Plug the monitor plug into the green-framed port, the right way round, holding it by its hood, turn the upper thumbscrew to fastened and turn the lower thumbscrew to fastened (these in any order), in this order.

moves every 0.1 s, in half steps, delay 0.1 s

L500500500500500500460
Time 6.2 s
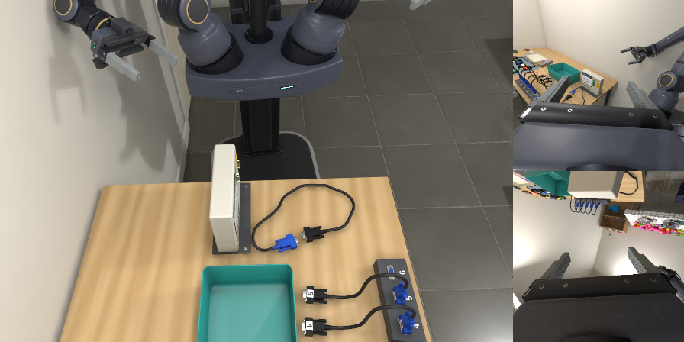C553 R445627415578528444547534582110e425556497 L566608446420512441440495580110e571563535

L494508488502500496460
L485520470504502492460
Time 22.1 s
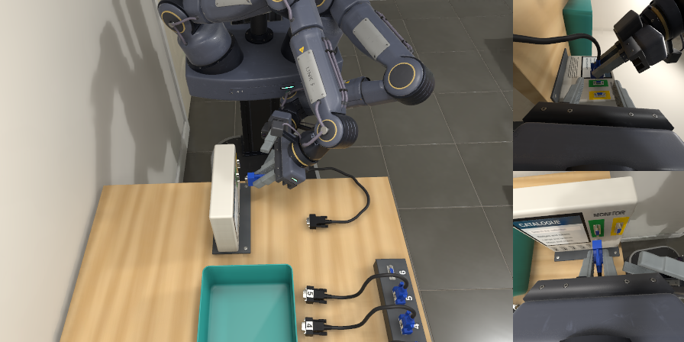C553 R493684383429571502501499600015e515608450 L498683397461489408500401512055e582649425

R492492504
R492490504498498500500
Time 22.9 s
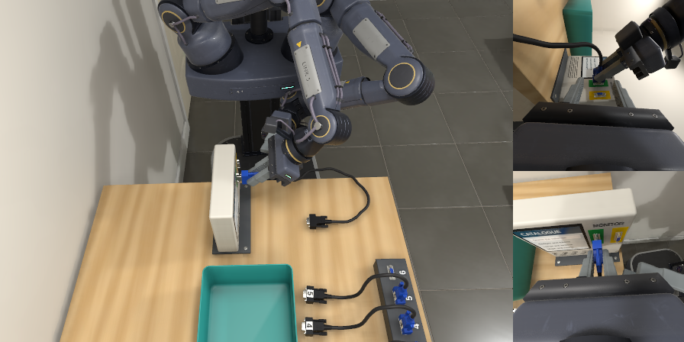C553 R489683384429570500500500600015e515605452 L498683397461489408500401512055e582649425

R486498502
R486498502
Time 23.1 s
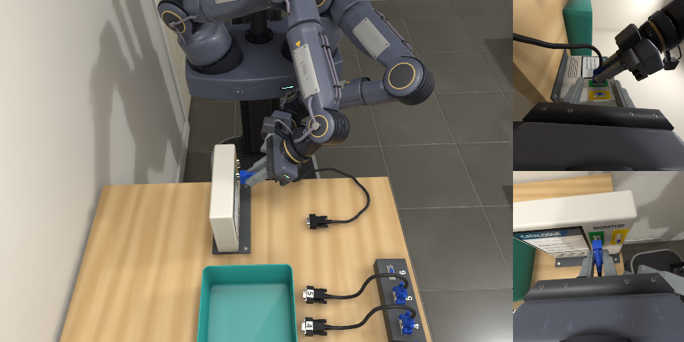C553 R488683384429570500500500600015e515605452 L498683397461489408500401512055e582649425

hold
R490500502 L498498502
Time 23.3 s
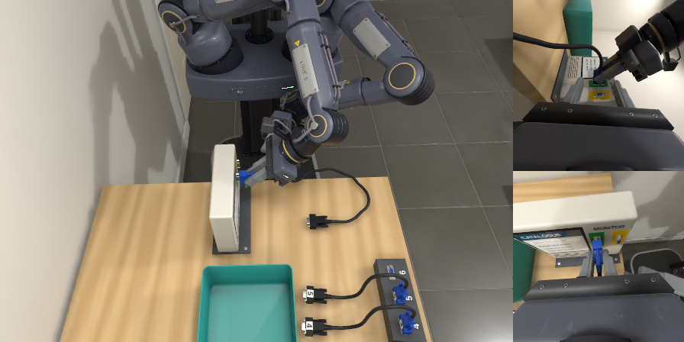C553 R488683383429571500500500600015e515605452 L499683397462489408500401512055e582649425

R496500502
R502500502
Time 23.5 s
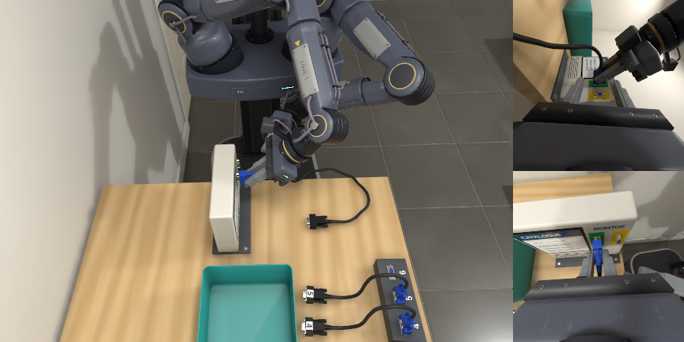C553 R488683383429571500500500600015e515605452 L499683397461489408500401512055e582649425

R504500502
hold
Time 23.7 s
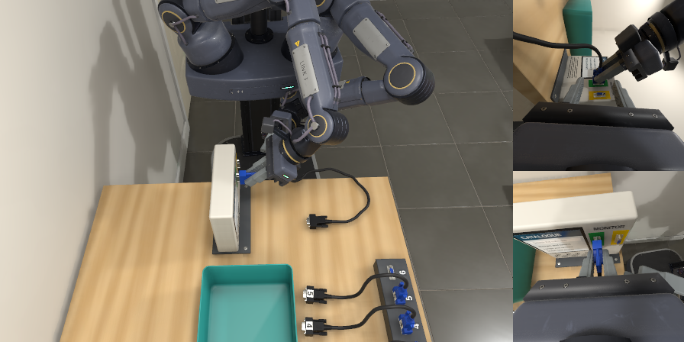C553 R488683383429571500500500600015e515605452 L498683397461489408499401512055e582649425

L500500502
hold
hold
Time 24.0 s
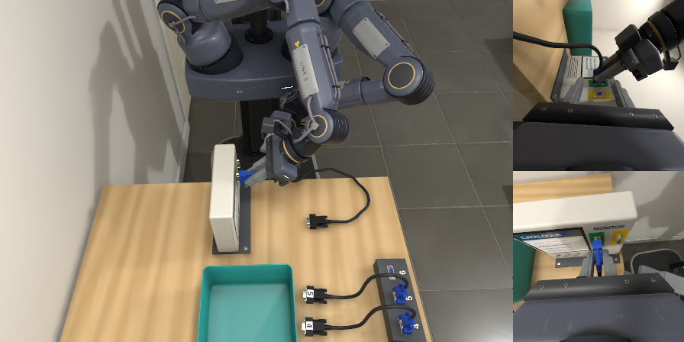C553 R488683383429570500500500600015e515605451 L498683397461489408499401512055e582649425

L498498500
hold
hold
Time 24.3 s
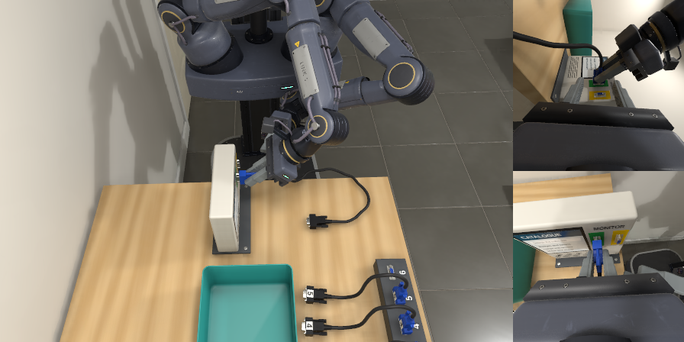C553 R488683383429570500500500600015e515605451 L498683397461489408499401512055e582649425

R500500502
R498500502500500500521
hold
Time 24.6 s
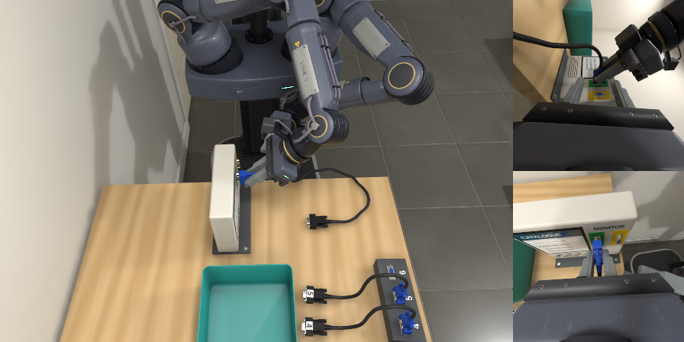C553 R488683383429570500500500600015e515605451 L498683397461489408499401512055e582649425

hold
L500500502
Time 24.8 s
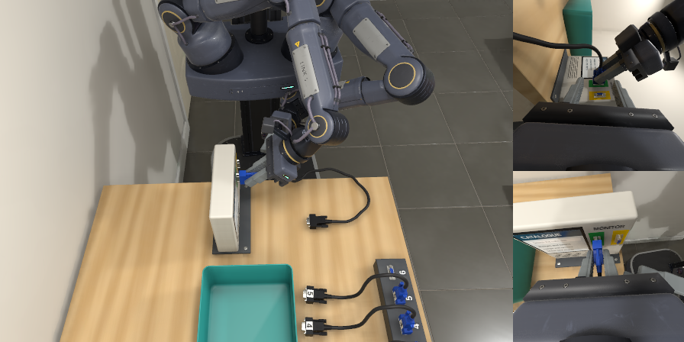C553 R488683383429570500500500600032e515605451 L498683397462489408500401512055e582649425

hold
L498498502
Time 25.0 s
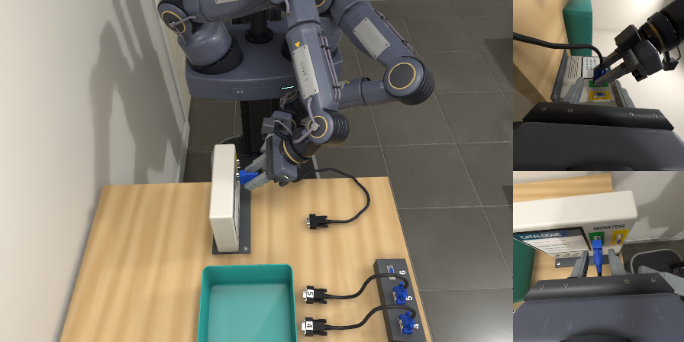C553 R488683383429570500500500600036e515605451 L499684397461489408500401512055e582649425

R500496502500500500514
R512484502
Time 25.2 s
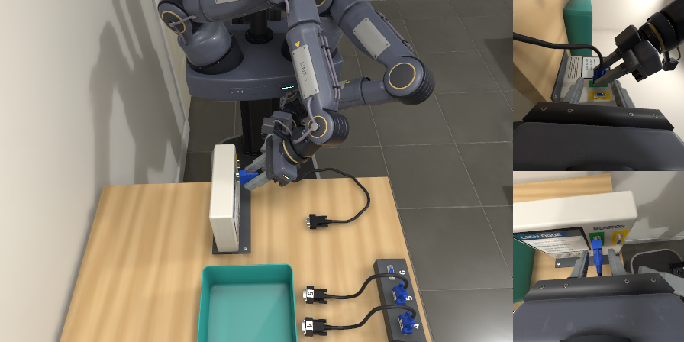C553 R488683383429570500500500600050e515605451 L498683397461489408500401512055e582649425

R524470503 L498498500500500500485
R528448505 L494496492504496500500e490494496
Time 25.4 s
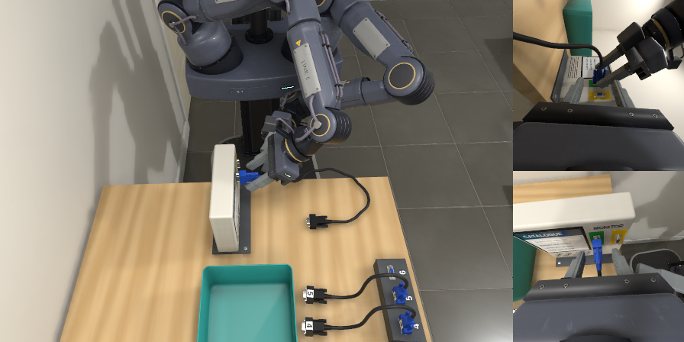C553 R490681384429570500500500600050e515605452 L498683397461489408500401512055e582649425

R520430509 L489494482506492500500
R504418512 L481490469510486502500
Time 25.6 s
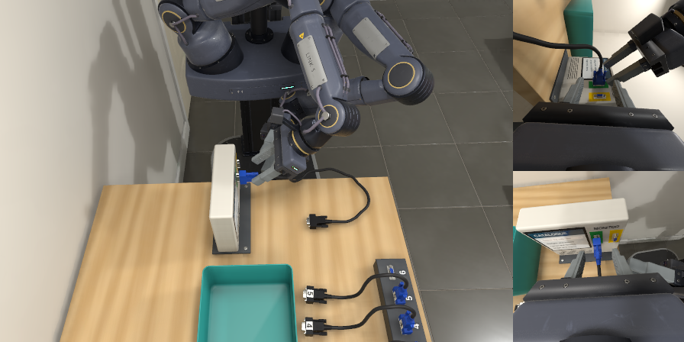C553 R493674384429570500500500600050e515603453 L498683395463491407499401510054e581648424

R490414514 L477488459514484502500e486516498
R482416515 L477488453512486502500e496524502
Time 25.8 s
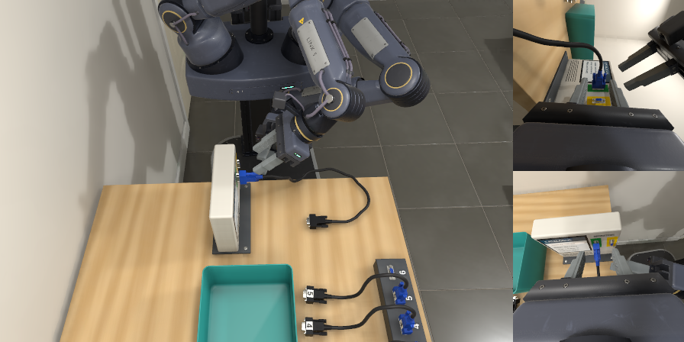C553 R493663386429570500500500600050e513596457 L495682390470496405500400504040e578649423

R482422513 L481490455510490500500e494514500
R486446510 L487494466506494500500
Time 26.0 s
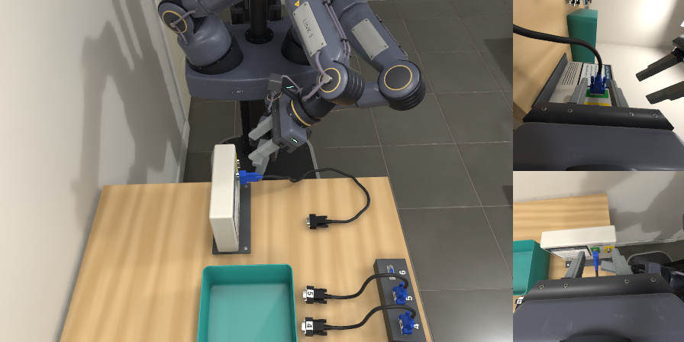C553 R491654387429570500500500600050e511591459 L493681385474500403500400500040e577651423

R492470506 L493496478
L496492490
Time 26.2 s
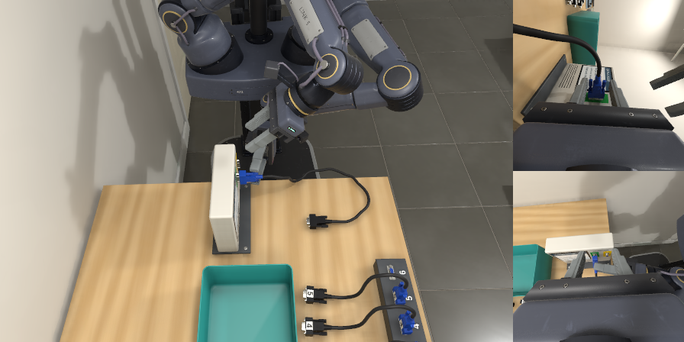C553 R490651388429570500500500600050e510590460 L492680382475500403501400499040e577651423

L498486498
L498490486
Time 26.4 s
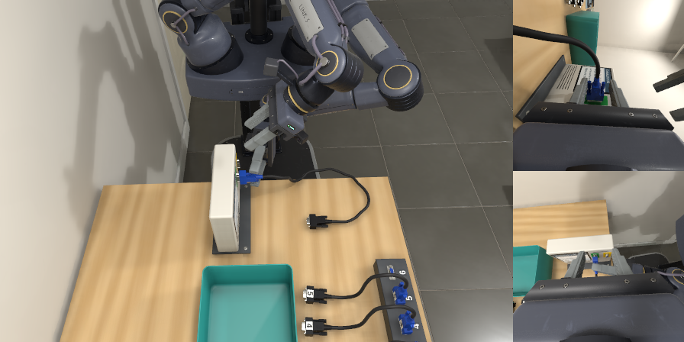C553 R490650387429570500500500600050e510589460 L492680381475501403501400499041e577651423

R498498504 L499490470
L497490464
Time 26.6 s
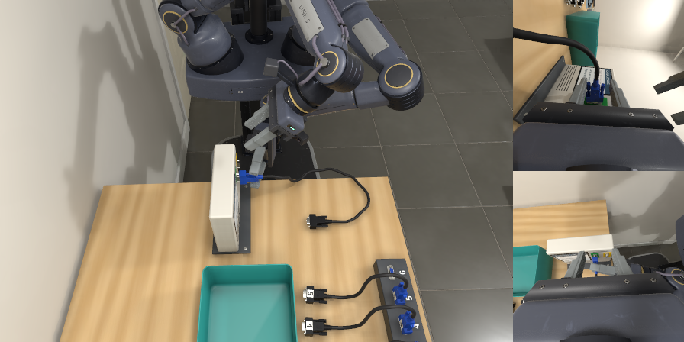C553 R490650388429570500500500600050e510589460 L492680378475501403500400498042e578650423

L497490462
L497490464
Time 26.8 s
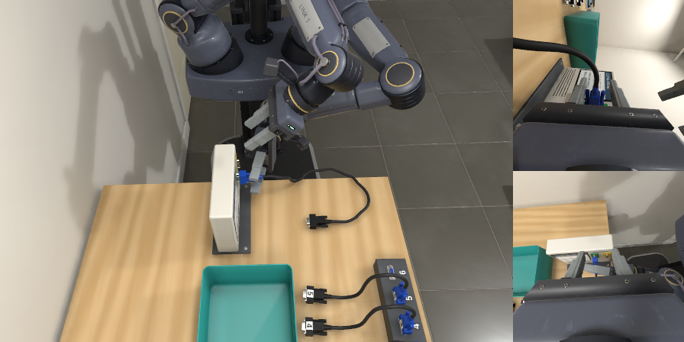C553 R490650388429570500500500600050e510589460 L492680375475501403500400499042e578649423

L497492466
L497504480
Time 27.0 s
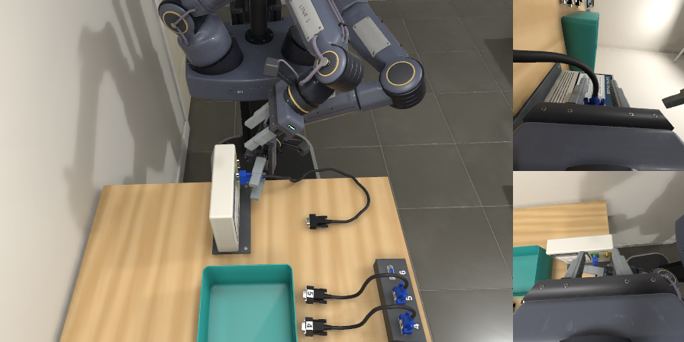C553 R490650388429570500500500600050e510589460 L492680371475501403500400499042e578649423

L496516496
L497516518
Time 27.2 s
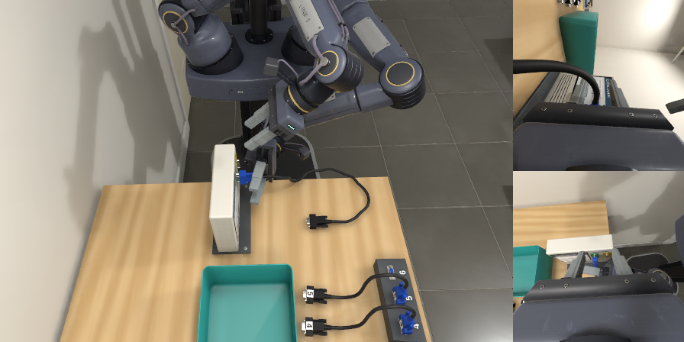C553 R490650388429570500500500600050e510589460 L492680369475499403501400501040e578649423

L499510534
L499504538
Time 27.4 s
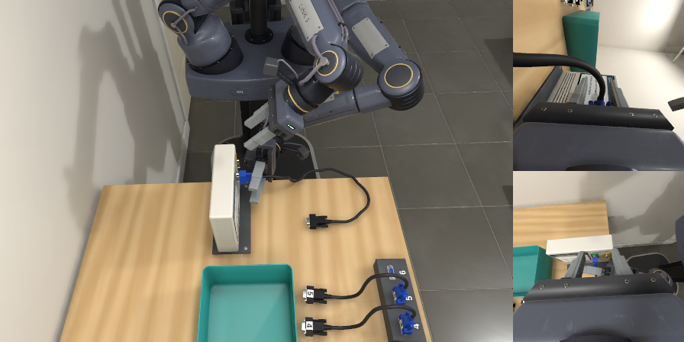C553 R490650388429570500500500600050e510589460 L491682372475500403501400500040e577650423

L499502540
L501500540
